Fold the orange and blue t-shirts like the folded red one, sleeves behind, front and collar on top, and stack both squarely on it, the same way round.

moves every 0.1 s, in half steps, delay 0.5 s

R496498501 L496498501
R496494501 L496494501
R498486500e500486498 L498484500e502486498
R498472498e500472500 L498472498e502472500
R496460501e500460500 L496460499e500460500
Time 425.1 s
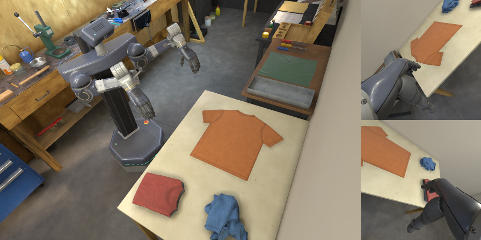C549 R437699446500600500569500427096t515488623i521606624m504606625r487607622l472604602e406700517 L494703536500600500431500573096t515512623i521394624m504394625r487393622l472396602e472697619

R496452501e499456496 L496450501e501456496
R496452501e499458494 L496450501e501458496
R498460498e499464496 L498460500e502464498
R498466498e500468500 L498466500e502468500
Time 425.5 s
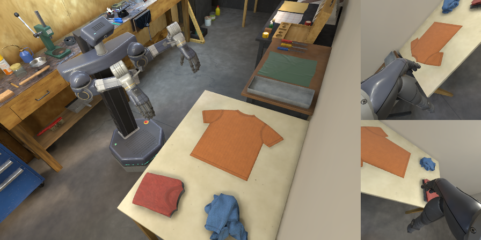C549 R437697446499600500569500427096t515488623i521606624m504606625r487607622l472604602e405698517 L494701536500600500431500573096t515512623i521394624m504394625r487393622l472396602e472695619

R496460501e500462500 L498460500e502464498
R496460501e500464500 L496460501e502464498
R496462501e500464498 L496460499e502464500
R496464499e500464500 L496462499e500462500
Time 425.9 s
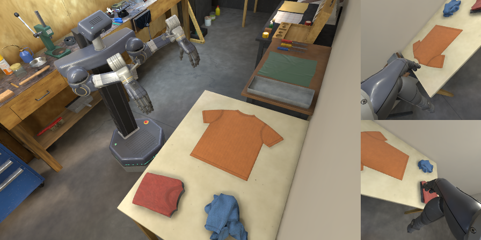C549 R437687446500600500569500427096t515488623i521606624m504606625r487607622l472604602e405689517 L494691536500600500431500573096t515512623i521394624m504394625r488393622l472396602e472686619

R498464498e500464500 L498462500e500464500
R498464500e500466500 L498464500e502466500
R496460501e500462500 L496460501e502462500
R496458501e500460500 L496460501e500460500
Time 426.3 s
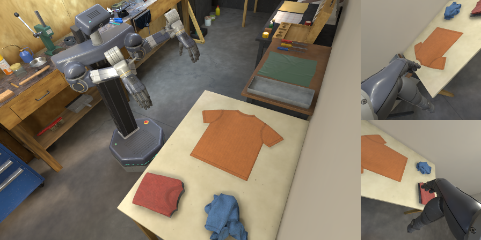C549 R437678446500600500569500427096t515488623i521606624m504606625r487607622l472604602e405680517 L494682536500600500431500573096t515512623i521394624m504394625r487393622l472396602e472678618

R496466501e500466500 L496466501e500466502
R496478501e500476502 L496476499e500476502
hold
hold
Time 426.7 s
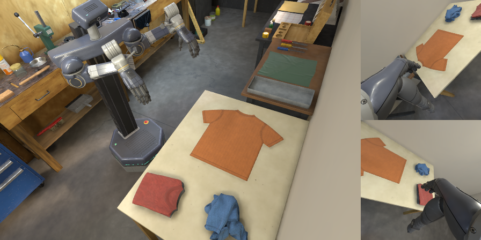C549 R437670446500600500569500427096t515488623i521606624m504606625r487607622l472604602e405672517 L494674536500600500431500573096t515512623i521394624m504394625r487393622l472396602e472669619

hold
hold
hold
hold
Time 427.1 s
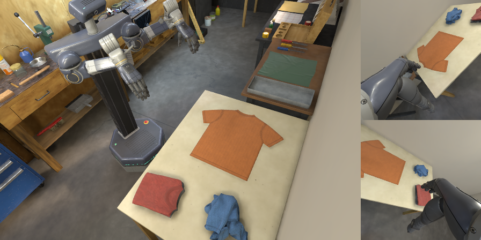C549 R437664446500600500569500427096t515488623i521606624m504606625r487607622l472604602e405665517 L494668536500600500431500573096t515512623i521394624m504394625r487393622l472396602e472662619

Le515522482
Le525542466
Le524544462
L498500500
Le506510489
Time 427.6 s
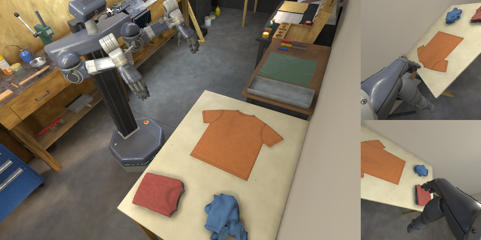C549 R437664446500600500569500427096t515488623i521606624m504606625r487607622l472604602e405665518 L494668536500600500431500573096t515512623i521394624m504394625r487393622l472396602e472662619

hold
hold
hold
hold
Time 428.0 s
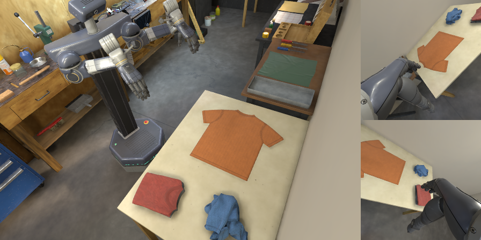C549 R437664446500600500569500427096t515488623i521606624m504606625r487607622l472604602e406665518 L494668536500600500431500573096t515512623i521394624m504394625r488393622l472396602e476669613

Re503512485
Re505526474
Re505530466
Re503530467
hold
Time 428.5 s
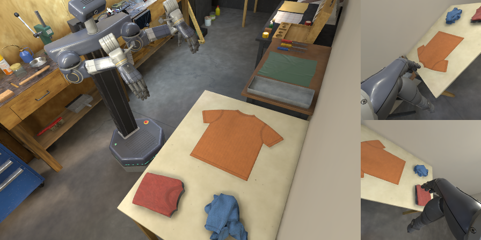C549 R437664446500600500569500427096t515488623i521606624m504606625r487607622l472604602e405665518 L494668536500600500431500573096t515512623i521394624m504394625r488393622l472396602e476670612

hold
hold
hold
hold
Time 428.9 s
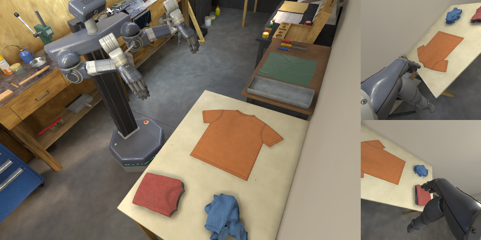C549 R437664446500600500569500427096t515488623i521606624m504606625r487607622l472604602e406669513 L494668536500600500431500573096t515512623i521394624m504394625r488393622l472396602e476670612

hold
B505500502
B513500506
B521500510
B528500513
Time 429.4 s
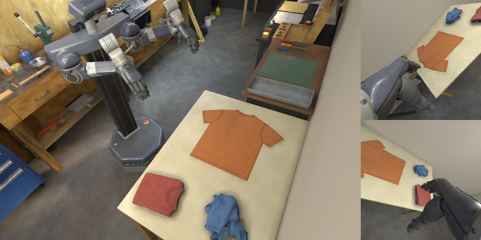C549 R437664446500600500569500427096t515488623i521606624m504606625r487607622l472604602e406671511 L494668536500600500431500573096t515512623i521394624m504394625r487393622l472396602e476670612

B536499516
B542499520
B547500522
B550501523
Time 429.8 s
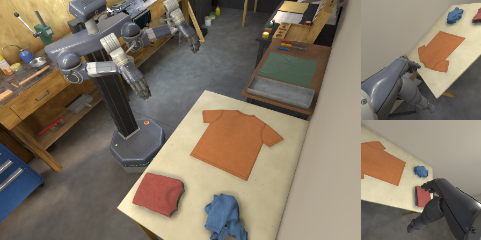C549 R440663445500600500570500428096t515488623i521606624m504606625r487607622l472604602e409671509 L496668536500600500430500572096t515512623i521394624m504394625r488393622l472396602e478670611

B553500525
B555500526
B555500526
B554500525
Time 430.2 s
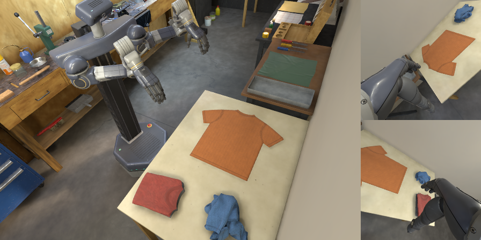C549 R458664437500600500573500432096t515488623i521606624m504606625r487607622l472604602e421671501 L509668530500600500427500568096t515512623i521394624m504394625r488393622l472396602e485670606

B552500524
B549500523
B544500521
B538500518
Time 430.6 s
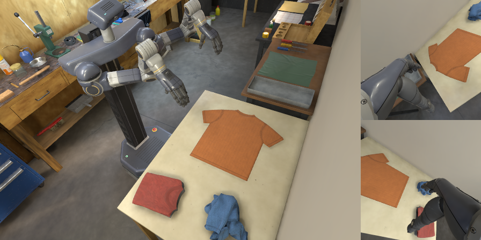C549 R484664429500600500578500438096t515488623i521606624m504606625r487607622l472604602e442671489 L528668526500600500422500562096t515512623i521394624m504394625r487393622l472396602e498670599

B532500515
B525500511
B517499508
B509499504
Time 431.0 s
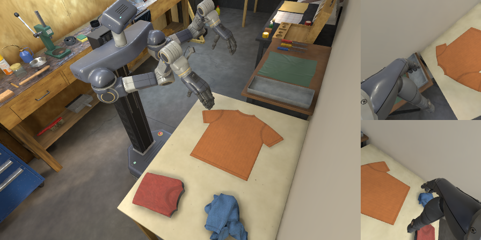C549 R510664422500600500583500444096t515488623i521606624m504606625r487607622l472604602e463671480 L546668522500600500417500556096t515512623i521394624m504394625r487393622l472396602e511670593

hold
hold
hold
hold
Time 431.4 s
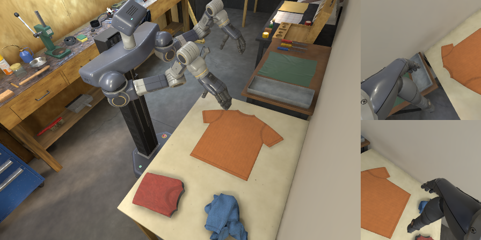C549 R525664419499600500585500447096t515488623i521606624m504606625r487607622l472604602e477671474 L557668521500600500415500553096t515512623i521394624m504394625r488393622l472396602e519670590

hold
hold
hold
hold
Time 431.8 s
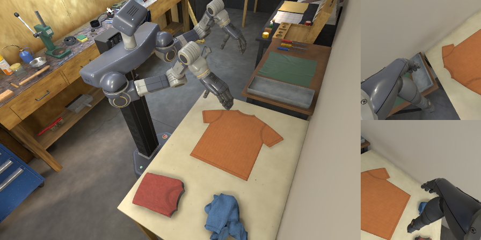C549 R525664419500600500585500448096t515488623i521606624m504606625r487607622l472604602e479671473 L557668521500600500415500552096t515512623i521394624m504394625r488393622l472396602e520670589

hold
R497496497500502498500
R497492488499504496500
R495484479498506490500e507506476
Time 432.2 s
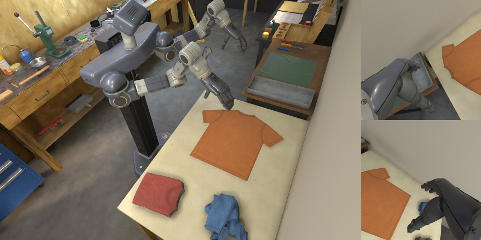C549 R526664419500600500585500448096t515488623i521606624m504606625r487607622l472604602e479671473 L558668520500600500415500552096t515512623i521394624m504394625r487393622l472396602e520670589

R491474469495510485500e509512467
R489464459492516481500e510514459
R488456455491518477500e510516453
R486450454491518475500e510516443
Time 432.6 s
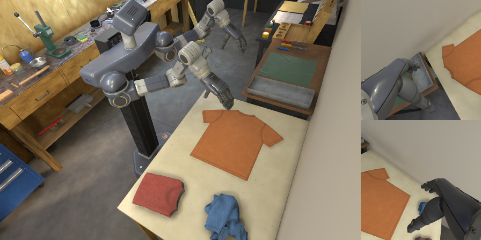C549 R526664418500600500585499447096t515488623i521606624m504606625r487607622l472604602e479671473 L558668521500600500415500552096t515512623i521394624m504394625r487393622l472396602e520670589

R484444452488518472500e506518433 Le502500498
R482440453483516469500e503526428
R479438460481514469500e498524416
R479440468479512470500e493524410
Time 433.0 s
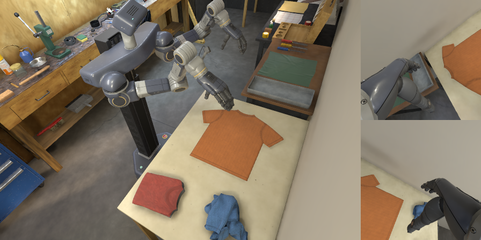C549 R525657411512599494579487440096t515488623i521606624m504606625r487607622l472604602e481673467 L558668521500600500415500552096t515512623i521394624m504394625r487393622l472396602e520670589

R483446477478508472500e484528405
R489456488476504476500e478526407
R494472499477500480500e469530406
R500490510479496486500e458530401
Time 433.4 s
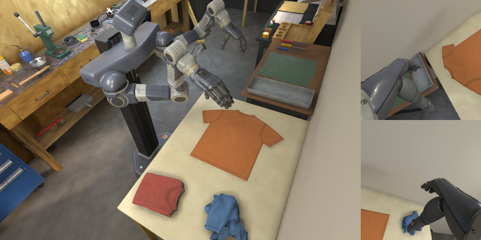C549 R523644400532593481565464433096t515488623i521606624m504606625r487607622l472604602e482677453 L558668520500600500415500552096t515512623i521394624m504394625r487393622l472396602e520670589

R506510517480492494500e451528406
R509540521484488501500e442530410
R511566522489484506500e432530412
R511588520495484513500e427526420
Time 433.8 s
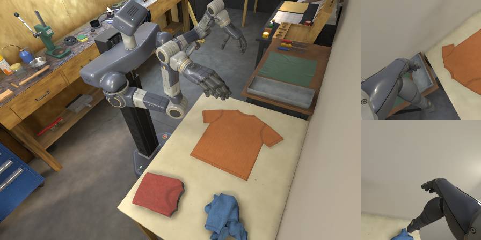C549 R521633396547580463552441438096t515488623i521606624m504606625r487607622l472604602e479683432 L557668521500600500415500552096t515512623i521394624m504394625r487393622l472396602e520670589

R506608517500484520500e426524432
R498626517507486525500e421522437
R487638515514488528500e421520448
R474642514519490531500e423518455
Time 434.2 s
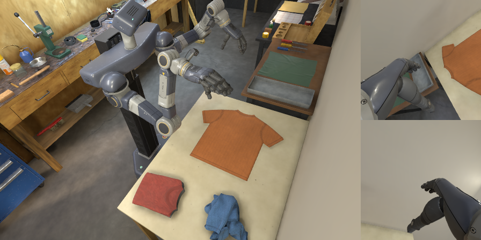C549 R524638399552573455554431451096t515488623i521606624m504606625r487607622l472604602e469689411 L558668521500600500415500552096t515512623i521394624m504394625r487393622l472396602e520670589

R464640514521492532500e427518465
R454634514523494532500e430516472
R448624515525496531500e436514479
R445612518525500529500e441512482
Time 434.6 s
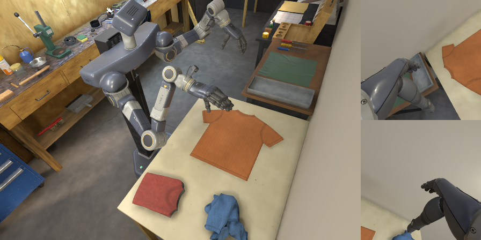C549 R524664404544581462569442457096t515488623i521606624m504606625r487607622l472604602e452694395 L558668521500600500415500552096t515512623i521394624m504394625r487393622l472396602e520670589

R445594520522502526500e450508486
R449578517519502522500e457508491
R454562516516502519500e466508495
R464546514513502514500e475506497
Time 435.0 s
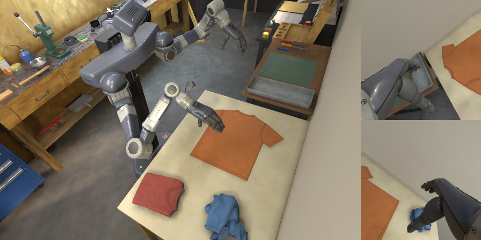C549 R515696408524594478583468453096t515488623i521606624m504606625r487607622l472604602e435699387 L557668520500600500415500552096t515512623i521394624m504394625r488393622l472396602e520670589

R473528510510502510500e483502498
R485514505e491500498
hold
hold
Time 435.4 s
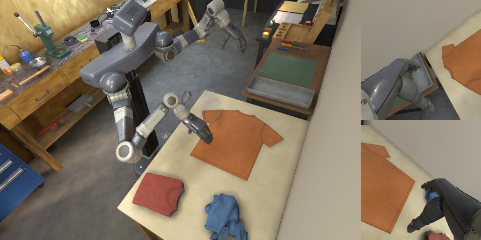C549 R503716412506600494586492449096t515488623i521606624m504606625r487607622l472604602e423701384 L557668520500600500415500552096t515512623i521394624m504394625r488393622l472396602e520670589

hold
hold
hold
hold
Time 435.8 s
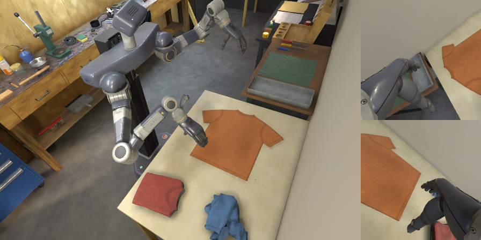C549 R498722414500600500585500448096t515488623i521606624m504606625r487607622l472604602e419702383 L557668520500600500415500552096t515512623i521394624m504394625r487393622l472396602e520670589

R496498501
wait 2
R498504500t500501501i500499501m500498500r500498500l500499501 L491512496t500499500i500501500m500502500r500502500l500501501e492498510
R498508500t500510501i500490501m500490500r500490500l500493504 L485528489t500490501i500510501m500510500r500510500l500507504e482492520
R496512501t500511501i500487501m500488500r500488500l500492504 L481536486t500489501i500513501m500512500r500512500l500508504e479496525
R496514501t500515501i500487500m500488500r500488500l501492504 L479538486t500485501i500514501m500512500r500512500l500508504e482500520
R498516500t500513500i500488500m500488500r500488500l501491504 L476544485t500487500i500512500m500512500r500512500l501509504e488510513
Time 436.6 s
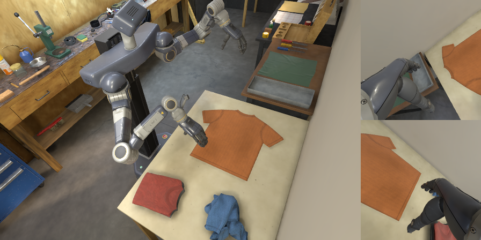C549 R498722414500600500585500448096t515488623i521606624m504606625r487607622l472604602e419702383 L557668520500600500415500552096t515512623i521394624m504394625r488393622l472396602e520670589

R498518500t500513500i500488500m500488500r500488500l500492503 L476548483t500487500i500511500m500512500r500512500l501508503e494522510
R498518500t500512500i500487500m500488500r500488500l500490502 L473552481t500488500i500511500m500512500r500512500l500510502
R498518500t500510500i500494500m500489500r500489500l500487501 L471554482t500495500i500506500l500510501
R496520501t500509500i500496500m500498500r500494500l500492500 L471556480t500490499i500504499m500502499r500505500l500508500
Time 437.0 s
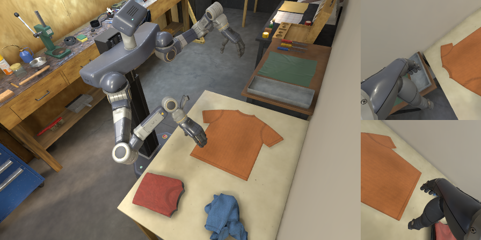C549 R498724414500600500586500448086t515496624i521596625m504598625r488598622l472599605e418703384 L555673518500600500415500552086t515504624i521404625m504402625r488402622l472401605e517669593

R496520501t500499500i500497500m500498500l500500499 L471560478t500499500i500503500m500503500r500503500l500500499
R498520500t500503500m500498500r500498500l500498500 L468562476t500497500i500503500m500504500r500504500l500503500e500526498
R498522500502500500500t501517497i500490499m500492499l500498500 L467562479t500491499i500506500l500503500
R496524501t500503500i500498500m500499500r500499500 L467564479t502475495i500514498m500507499
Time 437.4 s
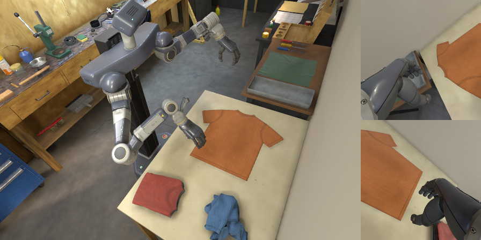C549 R498728415500600500585500448056t515512624i521581625m504583625r488583622l472588609e416705384 L550684515500600500415500552056t515488624i521418626m504417625r488417622l473412609e515673595

R498522500t500497500i500502500m500499500 L468566476t500496500i500503500m500502500
R498522500 L468566476t499508501i500496500m500500501e505546485
R498522500 L468564476i500492501m500498501e505546485
R498524500 L468564476
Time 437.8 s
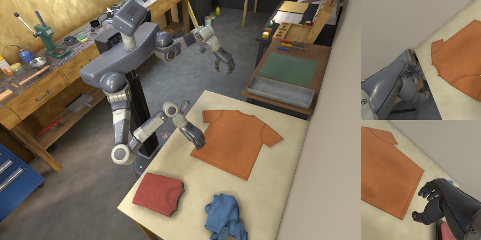C549 R498732415500600500586500448045t515517625i521576625m504578625r488577622l472581609e415708386 L544698510500600500415500552045t515483624i521423625m504422625r488422622l472418609e515680595

R496522501 L467564479
R496522501 L467562479
R498522500 L471560480
R498520500e494502501 L471558480e502528481
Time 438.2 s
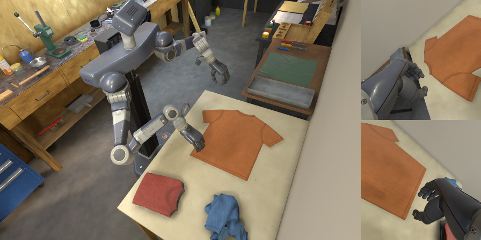C549 R498738415500600501586500448040t515520624i521575625m504575625r488576622l472578609e412711387 L537713505500600500415500552031t515473623i521429625m504426625r488424622l473422609e516688593

R498518500 L471556480e502526481
R498518500 L473552481e500528482
R498518502 L476550483e498528482
R498516502 L478546484e498526482
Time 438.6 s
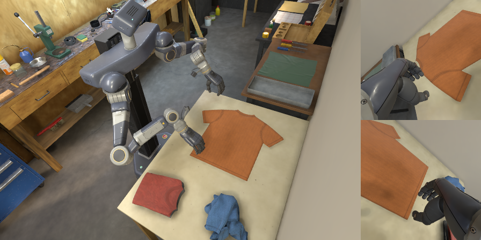C549 R498743415500600501586500448042t515519624i521576625m504575625r488576622l472578609e410714388 L530727500500600500415500552041t514481624i521425625m504425626r488424622l473422609e516697589

R498514500 L479542486e499524484
R498512500 L481536488e499520486
R498510500 L484530491e497516488
L491516496e498510492
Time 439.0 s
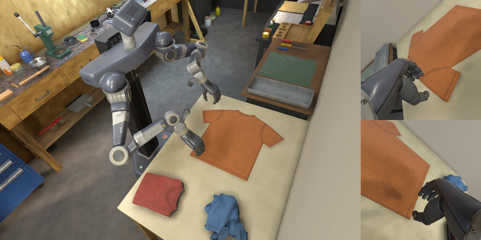C549 R498747415500600500586500448042t515519624i521576625m504575625r488576622l472578609e409715389 L525740495500600500415500552041t514481624i521425625m504425626r488424622l473422609e516704585

R498500500 L496504499e499504496
Le500500498
hold
hold
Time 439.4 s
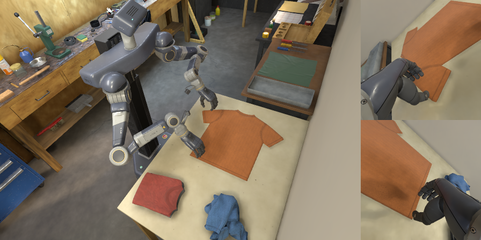C549 R498751415500600501586500448042t515519624i521576625m504575625r488576622l472578609e408716390 L520750492500600500415500552041t514481624i521425625m504425626r488424622l473422609e515709582

hold
hold
hold
hold
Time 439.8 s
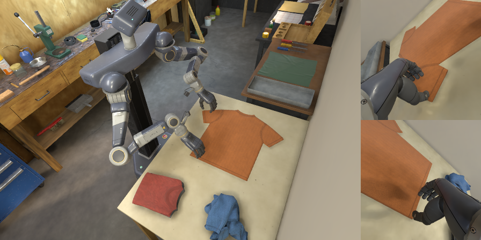C549 R498752415500600501586500448042t515519624i521576625m504575625r488576622l472578609e407716390 L519752491500600500415500552041t514481624i521425625m504425626r488424622l473422609e515710581

R498514500 L497512503500498498500
R498528500498500498500 L497526503499498496500
R498532500497500497500 L498532500497500497500
R500530500497500497500 L500530502
R500518500 L498518502
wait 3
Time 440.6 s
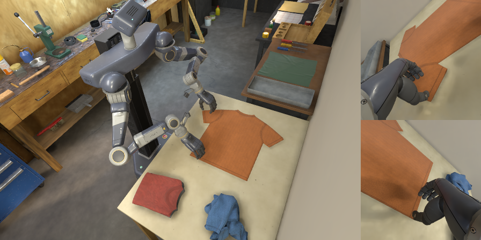C549 R498755415500600500586500448042t515519624i521576625m504575625r488576622l472578609e406718391 L519755491501600500414501552041t514481624i521425625m504425626r488424622l473422609e514711582

R498500500 L498500500
R498502500 L498504500
R498506500 L498506500
R498506502 L500506500500498498500
